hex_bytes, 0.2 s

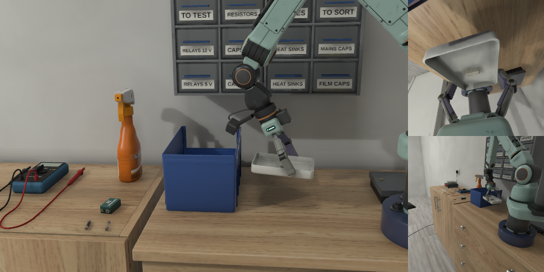R 170 301 864, 46 88 -12, 26 -1 97, 79. Camera 403, -1 27 96, 100 2 0

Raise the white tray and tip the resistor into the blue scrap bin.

82B72766F89B8FF94B307
